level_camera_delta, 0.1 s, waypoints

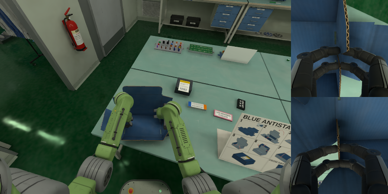R 102 720 425, -7 88 46, -100 -6 -3, 0, tips 16 -8 131, 18 5 132, -18 5 129, -18 -6 128. L -141 741 363, -14 99 0, -99 -14 2, 0, tips 18 10 130, 18 -6 130, -18 -7 131, -18 8 131. Base. Head 0 52. Camera 1610, 0 78 62, 100 0 0

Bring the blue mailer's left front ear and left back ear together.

R499510497497500500500t501520483i500471469m500472476r500527481 L500500500500500500499t500480484i500528473m500530473r500470473 B500500501 E501500
